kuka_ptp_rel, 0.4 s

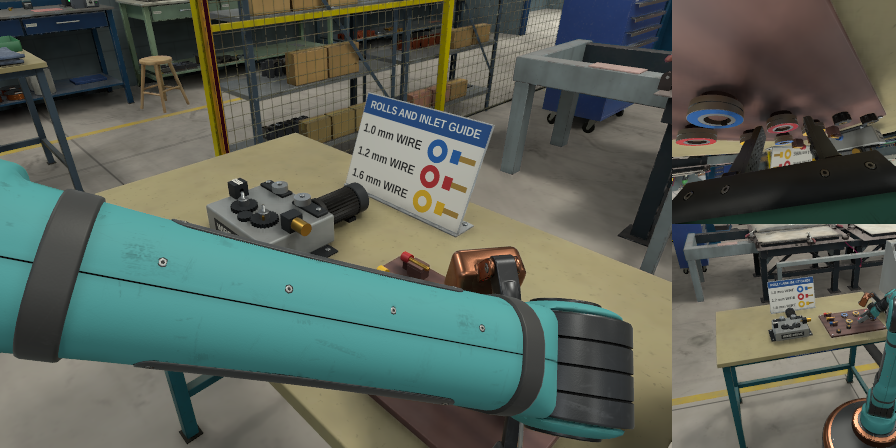R joints 20 -17 131 49 68 -103, 502 5 24, 32 62 -71, -89 46 0, 54. Camera 174 -250 443, 45 74 -51, 85 -53 -2

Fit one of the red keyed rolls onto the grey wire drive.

PTP_REL {A1 0.04, A2 -0.03, A3 -0.06, A4 -0.06, A5 0.17, A6 0.12}
GRIP(29.2)
